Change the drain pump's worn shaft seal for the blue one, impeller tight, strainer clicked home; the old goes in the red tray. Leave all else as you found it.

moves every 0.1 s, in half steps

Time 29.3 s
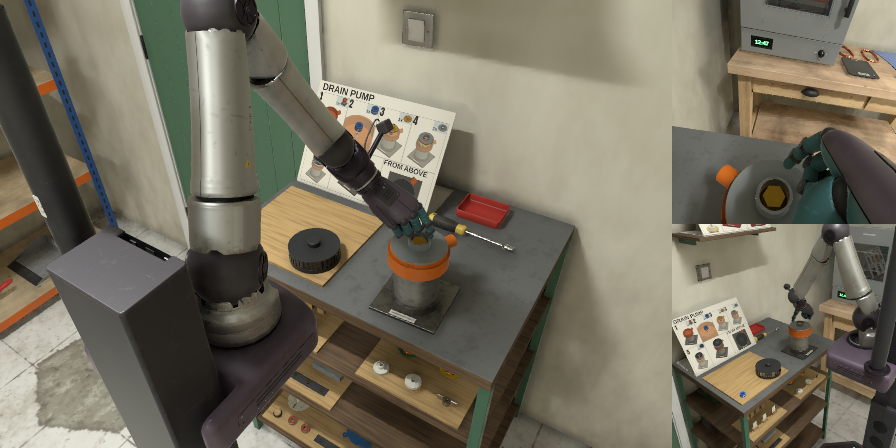C539 R531670462534589530566500425046t515505624i515588626m506544574r490540566l479539559e456552430

hold
R506500494
hold
hold
R501518497t500505500i500496500
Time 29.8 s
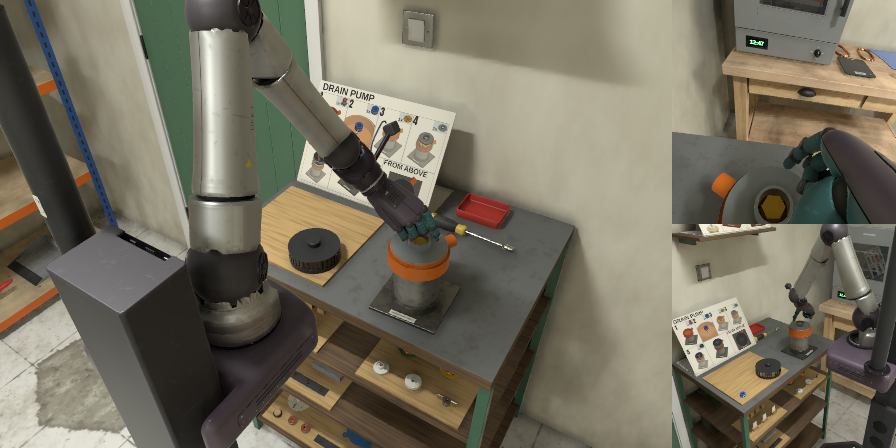C539 R532670461534589529565500424046t515505624i515588626m506544574r490540566l479539559e458553431

R501536497
R501546497t500505500i500496500
R501542497t500504500i500496500
R501526497t500504500i500496500
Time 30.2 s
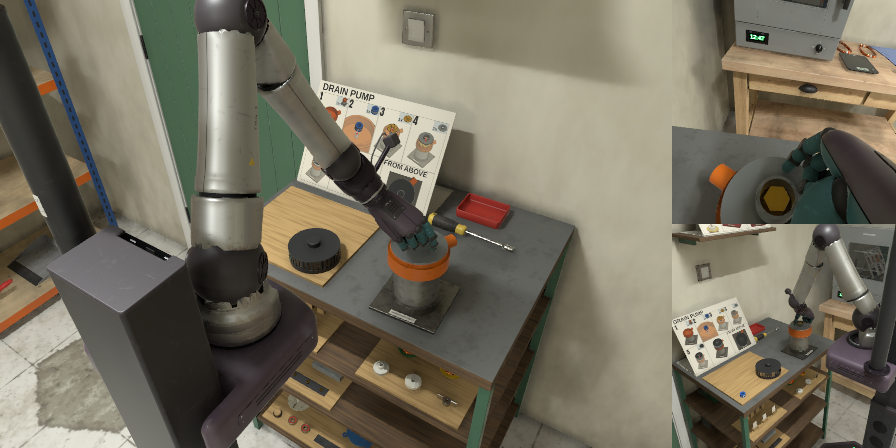C539 R532677461534589529565500424037t515511624i515582626m506544574r490540566l479539559e458557438

R500512496t500504500i500496500
Rt500503500i500495500
Rt500503500i500495500
Rt500504500i500495500
